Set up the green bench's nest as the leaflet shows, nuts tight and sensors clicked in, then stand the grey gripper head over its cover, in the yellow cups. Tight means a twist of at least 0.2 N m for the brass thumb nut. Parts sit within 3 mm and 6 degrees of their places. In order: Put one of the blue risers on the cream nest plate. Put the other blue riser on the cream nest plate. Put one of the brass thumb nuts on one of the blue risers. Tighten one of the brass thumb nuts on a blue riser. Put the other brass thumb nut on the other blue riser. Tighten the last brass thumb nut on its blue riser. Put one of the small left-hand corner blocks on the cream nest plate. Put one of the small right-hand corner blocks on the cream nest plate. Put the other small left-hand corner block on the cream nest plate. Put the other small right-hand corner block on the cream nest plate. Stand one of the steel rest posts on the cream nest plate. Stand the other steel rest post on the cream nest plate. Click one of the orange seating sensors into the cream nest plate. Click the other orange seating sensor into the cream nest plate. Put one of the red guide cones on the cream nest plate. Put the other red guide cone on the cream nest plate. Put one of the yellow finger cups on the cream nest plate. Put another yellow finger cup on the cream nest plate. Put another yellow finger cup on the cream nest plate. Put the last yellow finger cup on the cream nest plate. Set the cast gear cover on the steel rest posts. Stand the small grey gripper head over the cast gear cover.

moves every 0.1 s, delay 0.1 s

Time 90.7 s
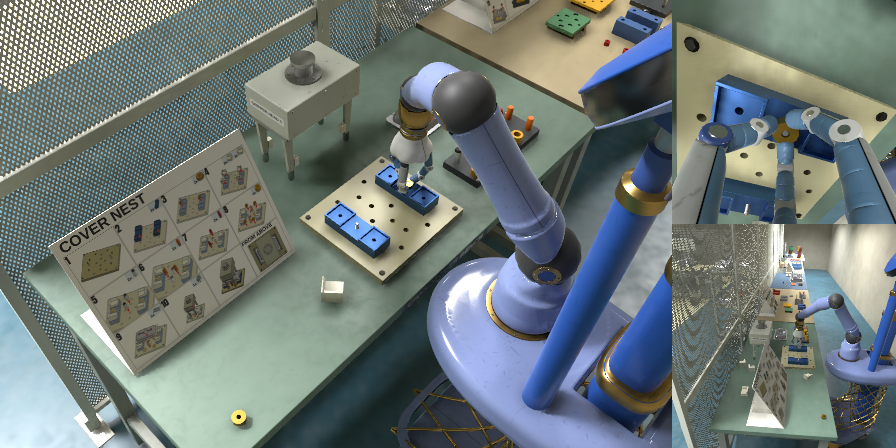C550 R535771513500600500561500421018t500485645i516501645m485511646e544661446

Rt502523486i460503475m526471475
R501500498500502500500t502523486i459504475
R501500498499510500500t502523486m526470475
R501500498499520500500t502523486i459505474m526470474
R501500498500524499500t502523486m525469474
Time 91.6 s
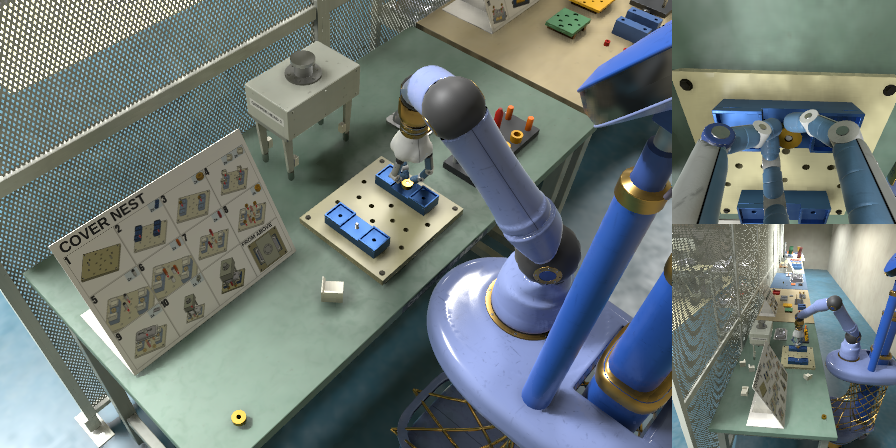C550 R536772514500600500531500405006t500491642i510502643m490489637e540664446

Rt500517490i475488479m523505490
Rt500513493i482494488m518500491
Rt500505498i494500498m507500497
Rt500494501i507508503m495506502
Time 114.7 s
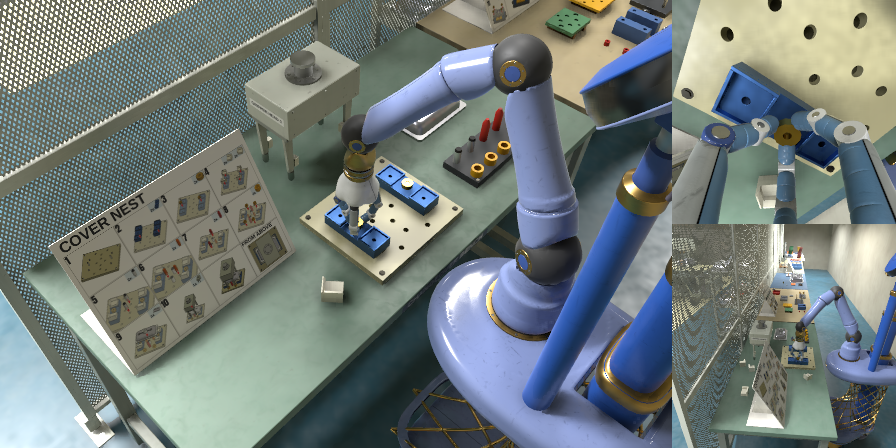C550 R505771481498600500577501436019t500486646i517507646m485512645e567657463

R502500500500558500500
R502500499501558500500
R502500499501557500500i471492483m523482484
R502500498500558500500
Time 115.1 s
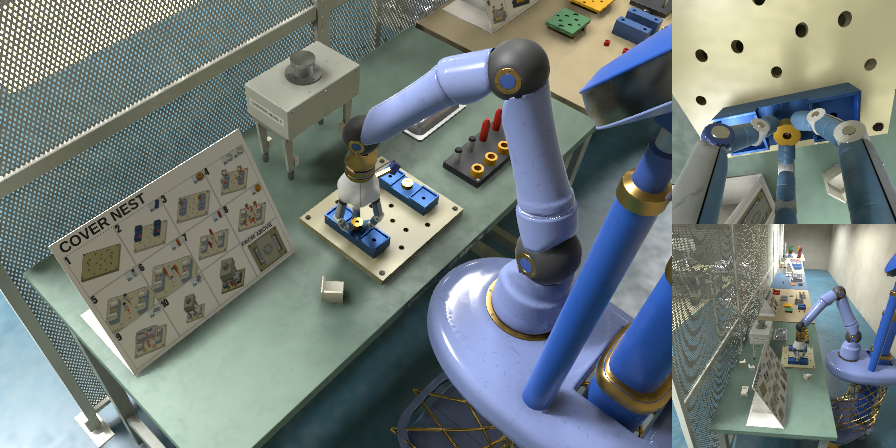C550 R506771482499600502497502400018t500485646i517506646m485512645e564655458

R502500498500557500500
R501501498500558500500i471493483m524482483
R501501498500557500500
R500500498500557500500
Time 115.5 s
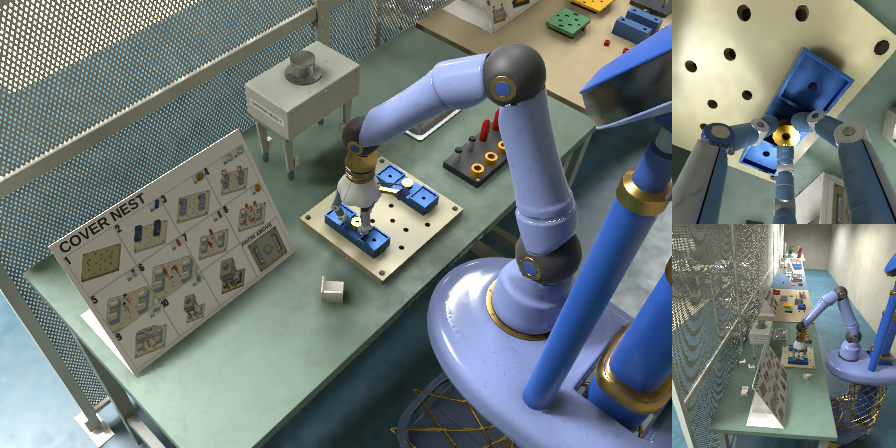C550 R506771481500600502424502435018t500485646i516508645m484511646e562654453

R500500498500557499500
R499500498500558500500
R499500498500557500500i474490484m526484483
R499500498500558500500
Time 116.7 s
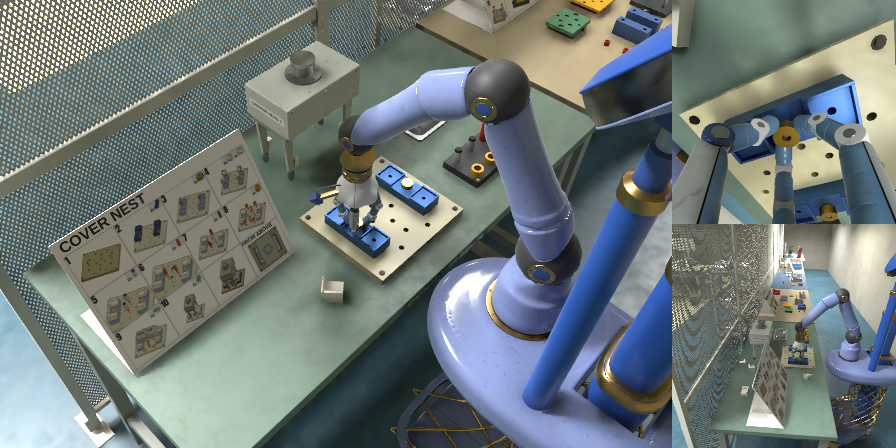C550 R505771480501600498522501598019t500486646i514510645m482510646e555655445

R500501500500557500500
R500501501500557500500
R500501501500558500500
R500501500500559499500
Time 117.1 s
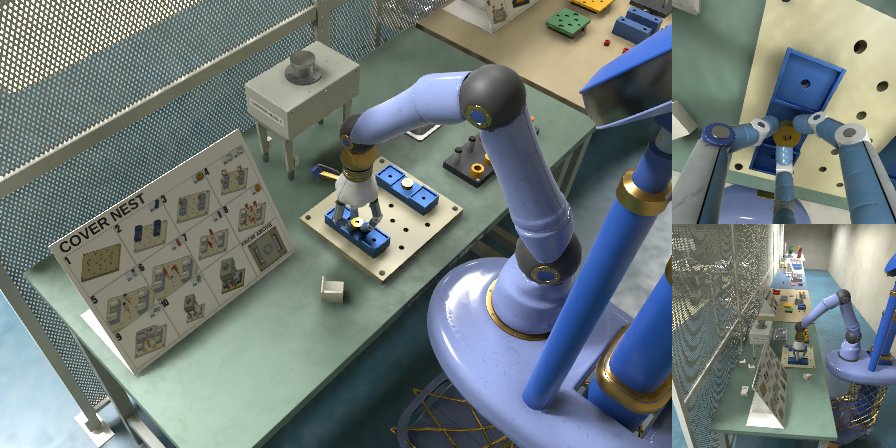C550 R505771481499600498587502550019t500486646i515510645m483510646e553655441

R501501500500557499500
R501501500500557500500
R501501500500556500500e491503486
R501501499500547499500e487506481
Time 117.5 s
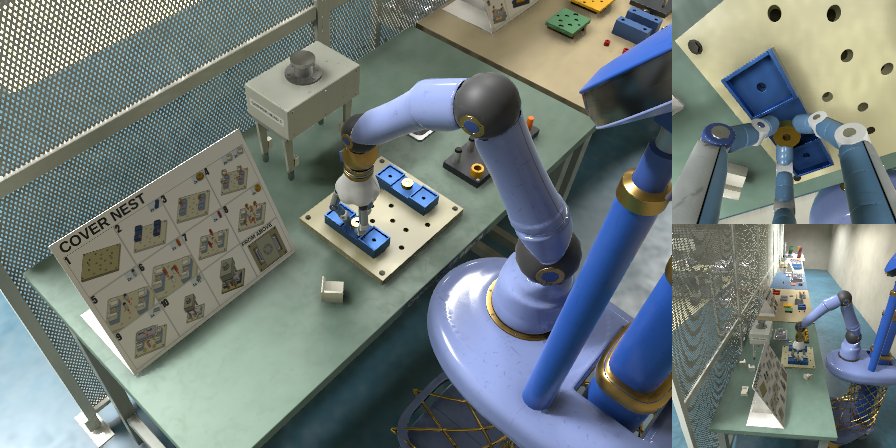C550 R505771482498600499595502469019t500486646i515509645m483511646e550656437

R501501499500535499500e485507479
R500501499500520500500
R500501499500507500500
hold
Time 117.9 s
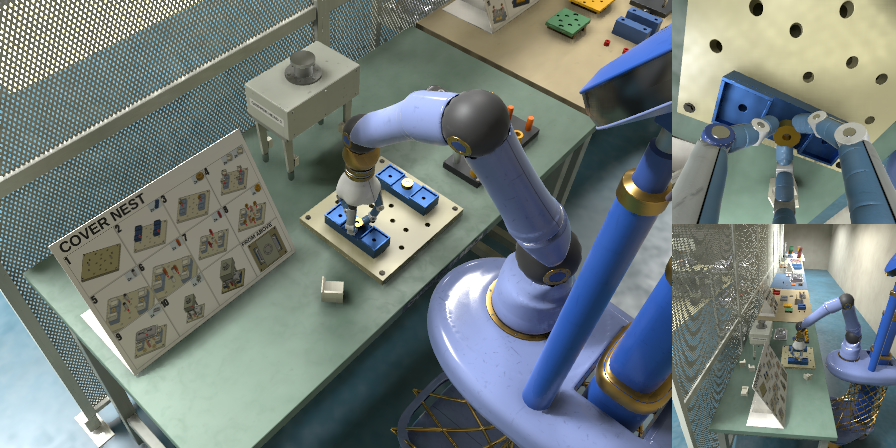C550 R505771482498600500566502425018t500486646i516509645m483511646e545658431

hold
Rt500509496i486495494m514491493
Rt500501500i499500500m501500500
Rt500499500i501500500m499500500
Rt500499500i501501500m499501500
Rt500499499m498501499
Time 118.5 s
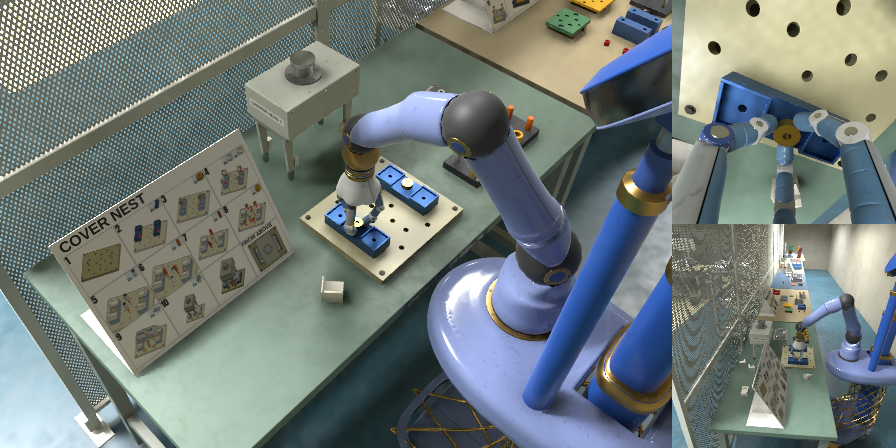C550 R505771482498600501565502424022t500484646i518509646m482512646e545658430

Rt500498500i501502500m498501500
Rt500492500i504504500m495502501
Rt500490500i505504500m496501501
Rt500489500i503502500m498500500
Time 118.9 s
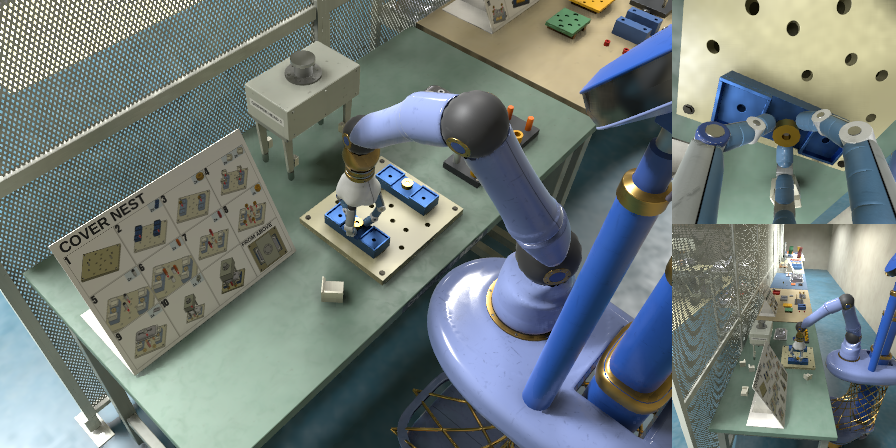C550 R505772481498600500566502425029t500481645i520512646m479513646e545658430

Rt500489501
R500498500500493500500t500490502e499501496
R500492499500481500500t500490503
R500490499500466500500t500491504e508495501
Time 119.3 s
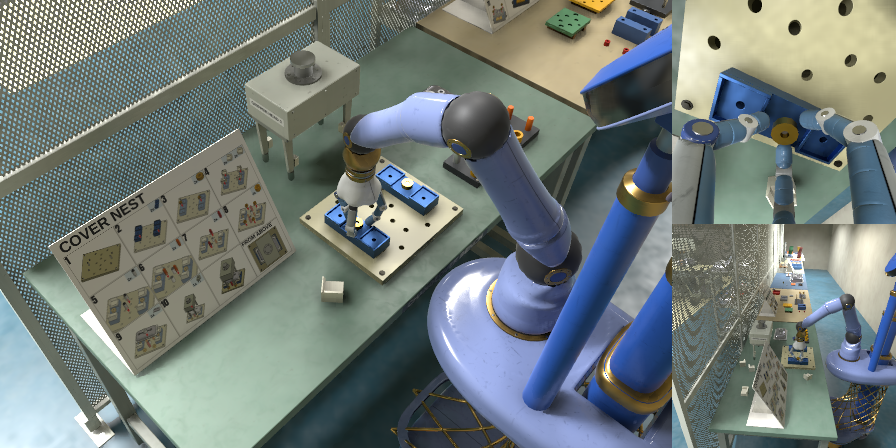C550 R505771481498600500571502430037t500472645i522513646m478513646e545658430

R501492500500453500500t500502501
R500495500500445500500t500506500
R500497500500443500500
R500499500500442501500
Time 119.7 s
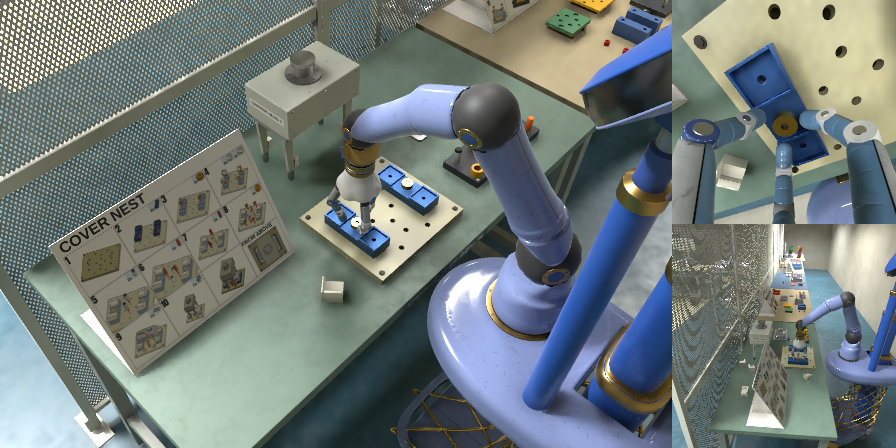C550 R505768481498600499598501480037t500471647i522513646m478513646e549656432

R500500500499443501500
R500500501499443500500t500501500
R500499501500442500500
R500499500500443501500
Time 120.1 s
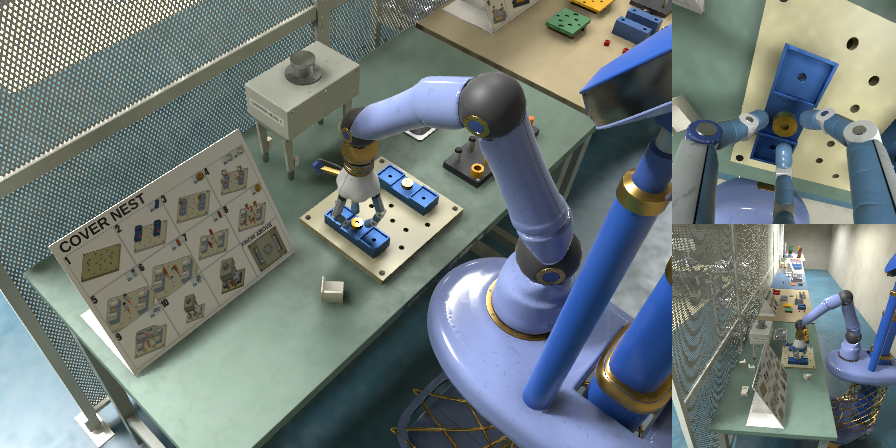C550 R505768481500600498574501567035t500474647i522513646m478513646e552655437

R500500499499443501500
R500500500499442500500
R499500500500443500500
R500500500500442501500
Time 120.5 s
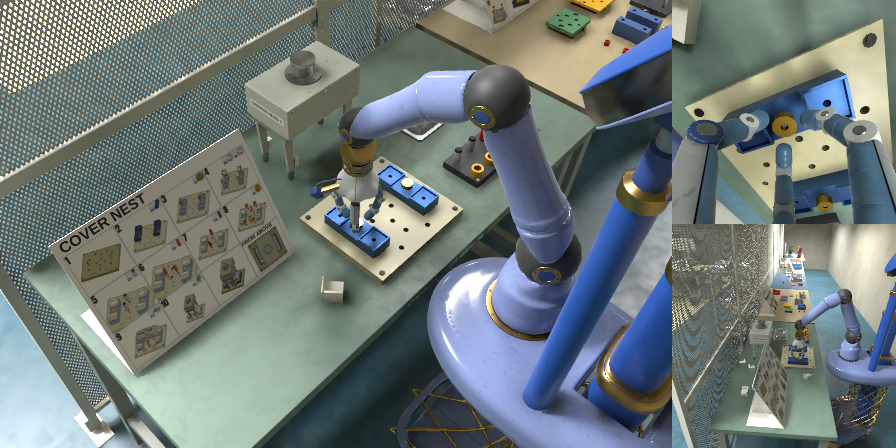C550 R505768481501600498511502599035t500475647i522513646m478513646e554654441

R500500500500442501500
R500499500500443500500
R500499500500443500500
R500500500499443500500
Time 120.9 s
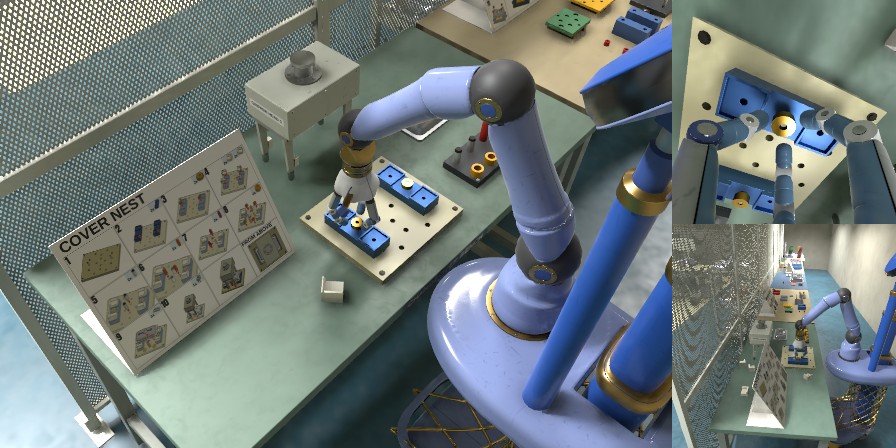C550 R505768481502600500426501567035t500475647i522513646m478513646e556654443

R500500500499443500500
R500500500500442500500
R500500499500443500500
R501500499500443500500
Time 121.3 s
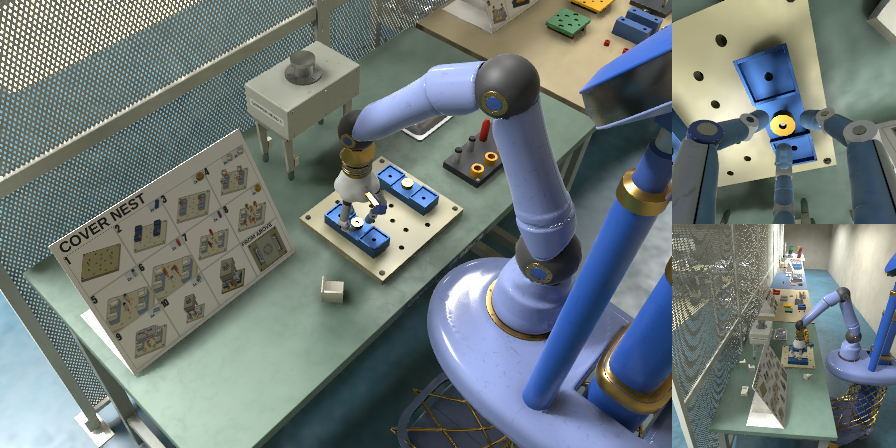C550 R505768481501600501400502491035t500475647i522513646m478513646e558654446

R501500500500443500500
R501500500500443500500
R500500500500443500500
R500500500500442500500
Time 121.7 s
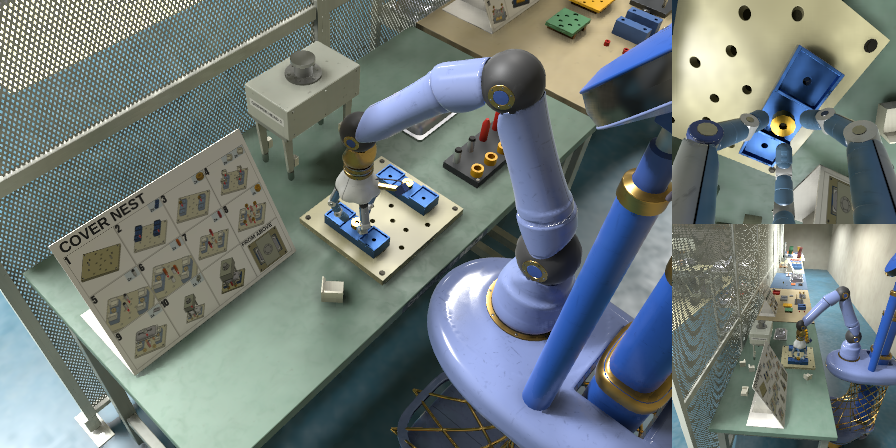C550 R506768481500600502440502420035t500475647i522513646m478513646e561653449

R500499500499443500500
R501500500499443500500
R501500500500442500500
R500501500500442500500
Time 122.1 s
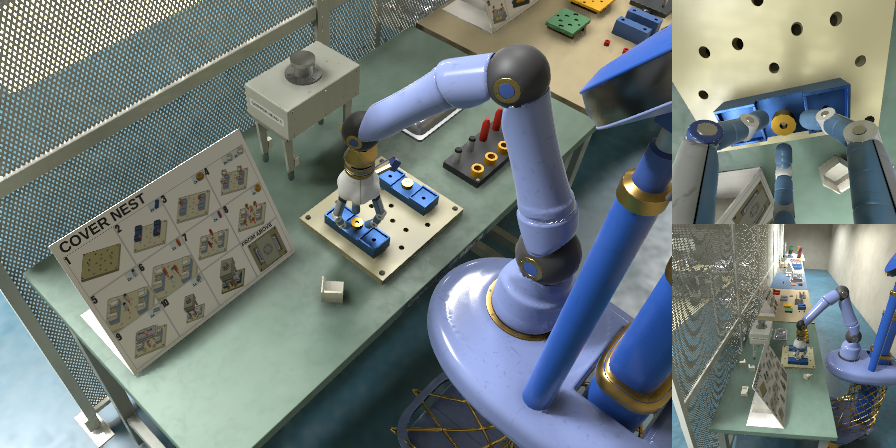C550 R506768481499600501518502402035t500475647i522513646m478513646e563653452

R500502500500442500500
R500505501499449500500
R501507500499458500500e504505516
R500507500500473500500e505505515
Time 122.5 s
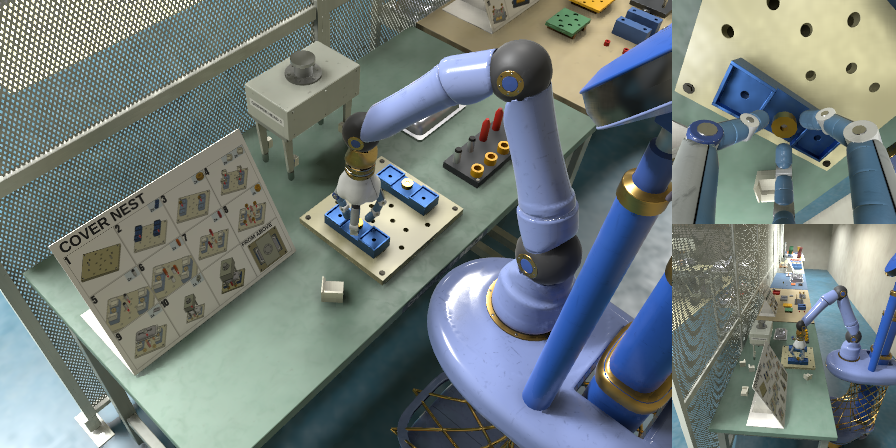C550 R506769481499600500582501442035t500475647i522513646m478513646e565654456

R500504500500487501500
hold
Rt500499500
hold
R500500500t500505500i497498500m503498500
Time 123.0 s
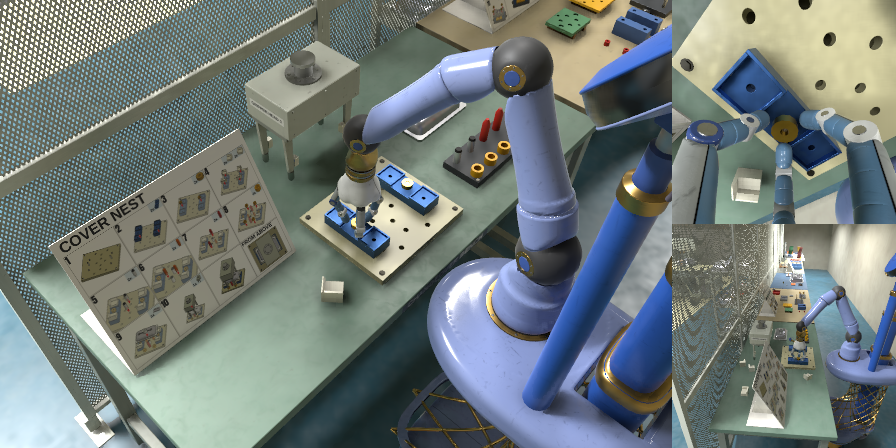C550 R506771481498600500591502458035t500475646i522513646m478513646e567656460

Rt500504500
Rt500505500i497498500m503498500
Rt500505500i496498500m503498500
Ri496498500m503498500
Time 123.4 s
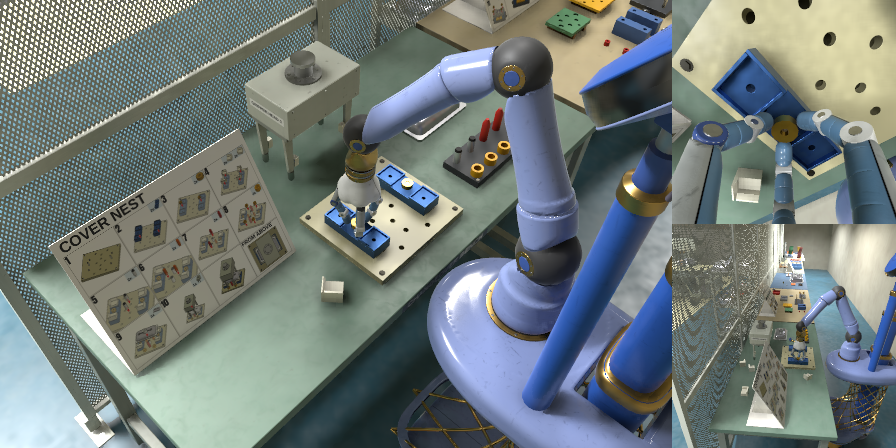C550 R506771481498600500591502458027t500480646i519511646m481511646e567656460

Rt500500501i496498500m503498500
Rt500499500i501500500m504498501
Rt500505498i496497498m504498499
Rt500514494i486491493m513493493
Rt500518492i480488489m518490489
R500500500500507500500t500516492
R501499500500519500500e501500502
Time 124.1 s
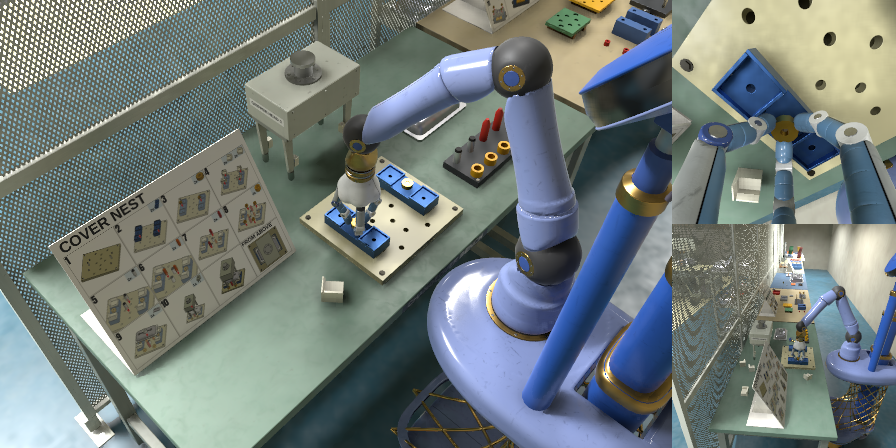C550 R505771481498600500591502458021t500482647i517510646m484509646e566656460

R501499500500533500500m516489490
R501499500500547500500
R501499500500555500500t500517491i480488488m518488488
R500499500500558500500t500520490i478487486m521487486
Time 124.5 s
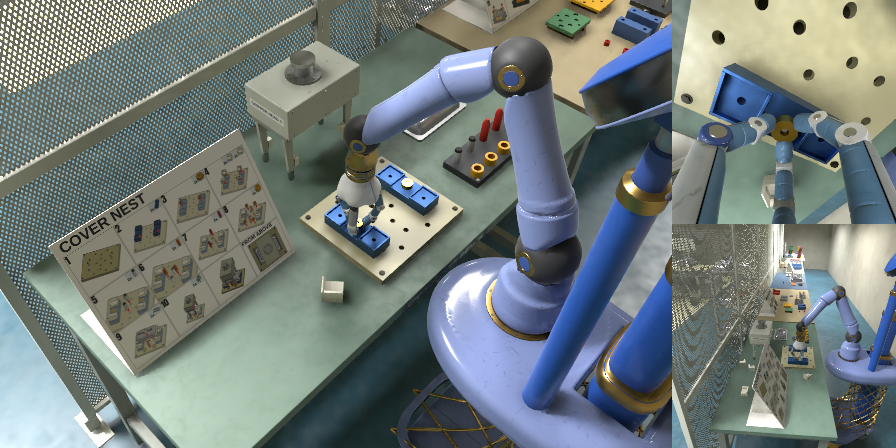C550 R505771481498600500564502423020t500483647i516510646m485509646e566655459

R500499499500558499500t500522488i476486484m523486484
R500499499500558499500i476485484
R500499499500557500500
R500499499501557500500
